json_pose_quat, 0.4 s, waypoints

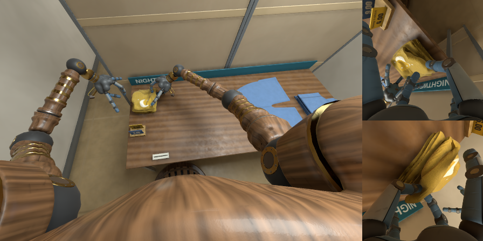R 770 106 95, 0 74 -67, 19 66 73, 8, tips 0 -15 174, 129 0 170, 0 13 173, -130 0 170. L 724 332 168, 0 -42 -91, 1 91 -42, 30, tips 0 25 179, 146 0 158, 0 -25 179, -146 0 157. Base. Camera 101 -8 870, 44 -7 -89, -16 -99 0
{"right": {"position": [0.770, 0.106, 0.095], "rotation": [0.038, -0.090, -0.910, -0.403], "gripper": 0.008, "thumb": [0.000, -0.015, 0.174], "index": [0.129, 0.000, 0.170], "middle": [0.000, 0.013, 0.173], "ring": [-0.130, 0.000, 0.170]}, "left": {"position": [0.724, 0.332, 0.168], "rotation": [0.001, -0.004, -0.976, 0.216], "gripper": 0.030, "thumb": [0.000, 0.025, 0.179], "index": [0.146, 0.000, 0.158], "middle": [0.000, -0.025, 0.179], "ring": [-0.146, 0.000, 0.157]}, "base": [0.000, 0.000, 0.000]}

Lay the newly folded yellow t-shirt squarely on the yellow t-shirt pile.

{"right": {"position": [0.770, 0.114, 0.098], "rotation": [0.052, -0.099, -0.862, -0.495], "gripper": 0.000, "thumb": [0.000, 0.002, 0.162], "index": [0.116, 0.000, 0.177], "middle": [0.000, -0.013, 0.153], "ring": [-0.127, 0.000, 0.172]}, "left": {"thumb": [0.000, 0.024, 0.179]}}
